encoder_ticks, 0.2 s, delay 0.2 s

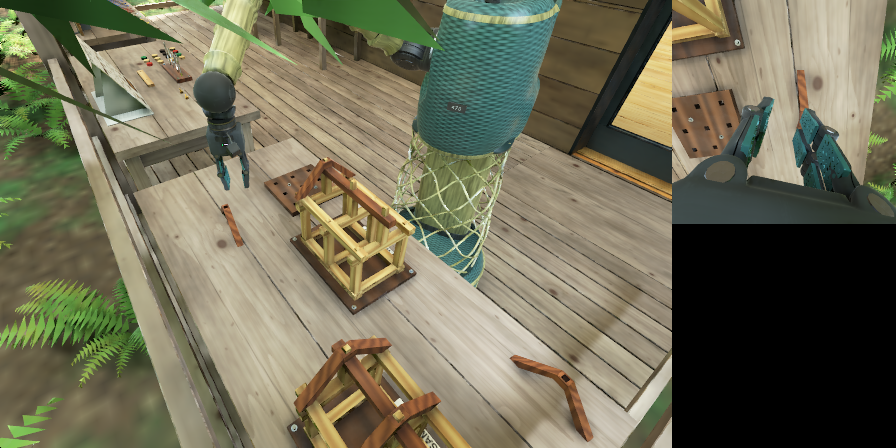R joints 133 41 30 89 -55 -66 -18, 812 -401 183, 0 1 -100, 65 -76 -1, 38. Torso joints 591. Base. Camera 1336 211 743, -62 -37 -69, -50 86 0
3560,2517,2386,3058,1424,1300,1847,38,591,0,0,2048

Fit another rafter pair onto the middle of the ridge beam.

3486,2544,2409,3007,1383,1315,1642,38,593,0,0,2048
